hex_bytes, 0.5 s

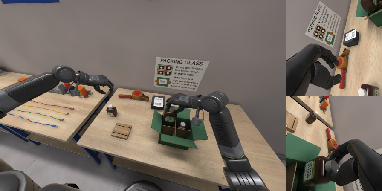R 169 414 374, -5 94 34, -80 -24 56, 25, tips 15 25 124, 23 65 125, 6 65 125, -10 43 56, -22 41 51. L -219 355 459, 7 94 34, -90 20 -38, 22, tips 15 -28 124, 23 -65 126, 6 -65 125, -10 -41 66, -21 -40 59. Base. Head 13 40. Camera 656, 0 64 76, 100 0 0

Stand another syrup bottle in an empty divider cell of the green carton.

8867929F08A78617CEE4C800800800800800800800800800800800800800800800800800800800800800C59800800800800800800800800800800800800800800800800800800800800
